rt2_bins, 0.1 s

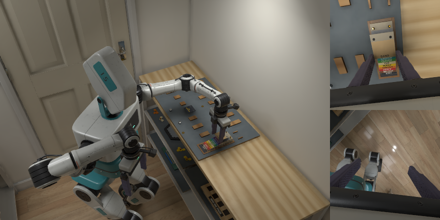R 298 -224 249, 0 0 -100, 0 -100 0, 128. L 511 290 71, -1 0 -100, 74 -67 -1, 57. Base. Camera 726 -838 1308, -31 67 -68, 92 39 -3

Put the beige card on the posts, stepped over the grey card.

0 128 128 128 128 128 128 0 128 128 128 128 128 127 152 128 128 128
